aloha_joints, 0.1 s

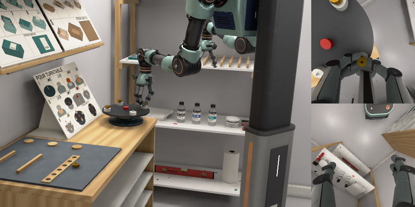R joints 36 3 74 3 -110 -91, 591 -263 227, 0 0 -100, 0 100 0, 126, tips 0 -75 146, 12 74 147, -12 74 147. L joints 15 -6 80 -6 -95 102, 506 197 92, 1 1 -100, 20 -98 -1, 14, tips 0 16 145, 12 -14 146, -12 -18 146. Torso joints 936. Base. Camera -1156 1301 595, 79 -56 -25, -57 -82 3
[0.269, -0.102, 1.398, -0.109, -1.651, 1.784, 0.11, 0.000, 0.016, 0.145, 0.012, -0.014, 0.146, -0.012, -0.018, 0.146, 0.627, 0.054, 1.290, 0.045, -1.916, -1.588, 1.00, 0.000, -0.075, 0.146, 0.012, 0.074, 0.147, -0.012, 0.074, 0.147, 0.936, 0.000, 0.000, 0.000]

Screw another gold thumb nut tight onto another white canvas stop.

[0.468, -0.065, 1.118, -0.064, -1.563, 1.797, 0.00, 0.000, -0.008, 0.133, 0.012, 0.005, 0.137, -0.012, 0.002, 0.138, 0.624, 0.054, 1.297, 0.046, -1.920, -1.588, 1.00, 0.000, -0.075, 0.146, 0.012, 0.074, 0.147, -0.012, 0.074, 0.147, 0.936, 0.000, 0.000, 0.000]
